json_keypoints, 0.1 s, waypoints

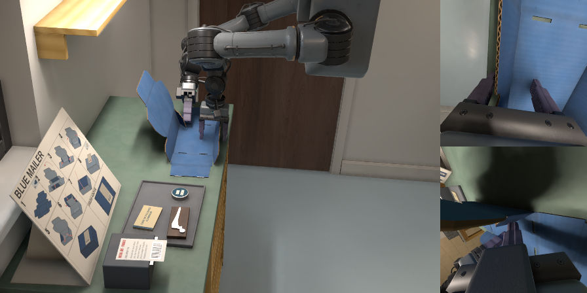R 475 -72 36, -4 71 -71, 4 -70 -71, 0. L 373 0 14, 3 0 -100, 100 0 3, 70. Base. Camera 223 1694 993, 6 -86 -51, -100 -9 3
{"right": {"points": [479.2, -156.8, 120.9, 474.4, -64.8, 43.3, 475.2, -78.9, 29.1]}, "left": {"points": [369.4, -0.1, 133.6, 417.6, -0.2, 14.9, 327.6, 0.0, 12.5]}, "base": [0.0, 0.0, 0.000]}

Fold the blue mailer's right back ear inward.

{"right": {"points": [494.0, -143.9, 112.0, 488.3, -51.5, 34.9, 489.2, -65.5, 20.7]}, "left": {"points": [368.3, -0.4, 125.7, 413.6, -0.9, 5.8, 323.4, -0.3, 5.6]}, "base": [0.3, -0.5, 0.001]}
